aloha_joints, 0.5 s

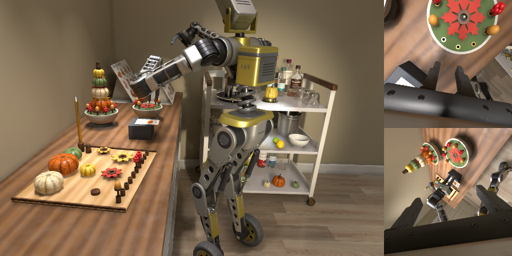R joints 87 26 -57 53 -65 96 -134, 557 -97 395, -12 75 -65, -26 -65 -71, 110. L joints 46 44 -49 113 57 -98 38, 440 196 156, 19 -5 -98, -23 -97 0, 32. Torso joints 438. Base. Camera -742 1089 520, 66 -67 -34, -71 -71 4
[0.800, 0.770, -0.855, 1.967, 0.989, -1.709, 0.671, 0.29, 1.513, 0.446, -0.993, 0.920, -1.126, 1.669, -2.331, 1.00, 0.438, 0.000, 0.000, 0.000]

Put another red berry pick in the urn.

[0.507, 1.247, -0.696, 2.215, 1.142, -1.450, 0.589, 0.29, 1.513, 0.446, -0.993, 0.920, -1.127, 1.669, -2.331, 1.00, 0.438, 0.000, 0.000, 0.000]
